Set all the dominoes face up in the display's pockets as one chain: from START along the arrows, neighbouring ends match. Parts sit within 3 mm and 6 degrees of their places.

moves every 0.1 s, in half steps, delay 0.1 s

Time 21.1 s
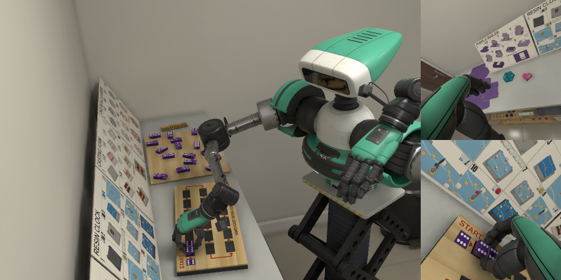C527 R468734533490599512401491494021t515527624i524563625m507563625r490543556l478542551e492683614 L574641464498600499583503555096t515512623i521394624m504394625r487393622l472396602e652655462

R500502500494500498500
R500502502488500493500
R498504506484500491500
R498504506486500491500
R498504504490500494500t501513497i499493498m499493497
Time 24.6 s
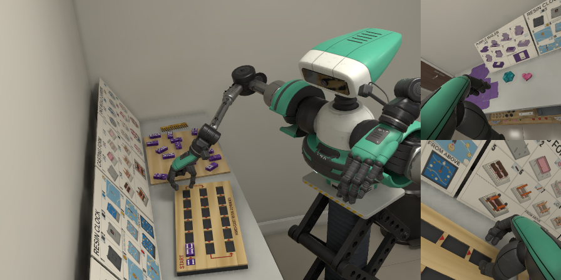C527 R460728613496600501400496496036t515521624i523572626m506572626r490540566l479539559e528659685 L574641464498600499583503555096t515512623i521394624m504394625r487393622l472396602e652655462

R495500636
R497500634498502500500
R499500634500502500500
R499500634
R501500634500502500500e552468499
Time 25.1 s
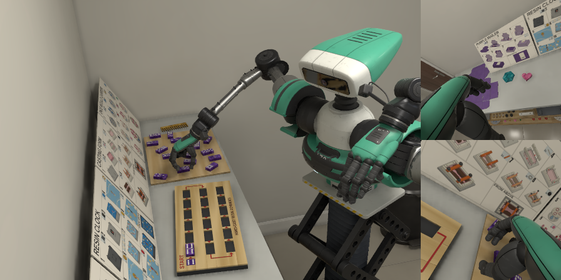C527 R460728647497600500400497497036t515521624i523572626m506572626r490540566l479539559e551648692 L574641464498600499583503555096t515512623i521394624m504394625r487393622l472396602e652655462

R501500636
R503500636500502500500
R505500636e522492499
R505500634500502500500e530528509
R506498632e529556515
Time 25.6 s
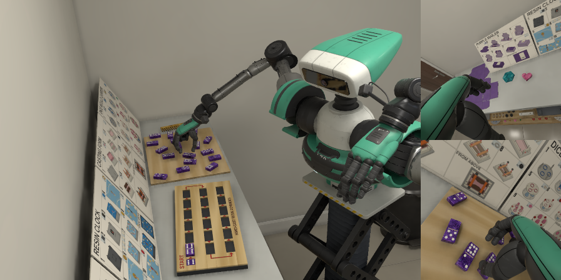C527 R461728682497600500400497498036t515521624i523572626m506572626r490540566l479539559e560641691 L574641464498600499583503555096t515512623i521394624m504394625r487393622l472396602e652655462

R508500633
R510500633502500500500
R510500633
R510500629
R510502617 L500500500
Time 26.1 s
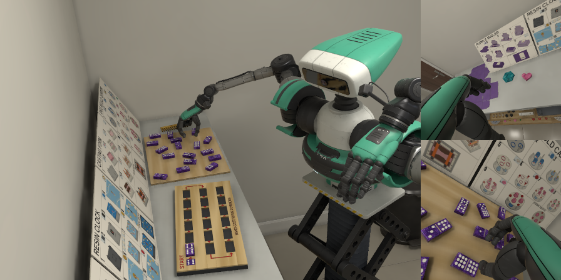C527 R463728716497600500400497499036t515521624i523572626m506572626r490540566l479539559e564657694 L574641464498600499583503555096t515512623i521394624m504394625r487393622l472396602e652655462

R511506603502502500500
R508512580
R505514558
R502514536
R503512522
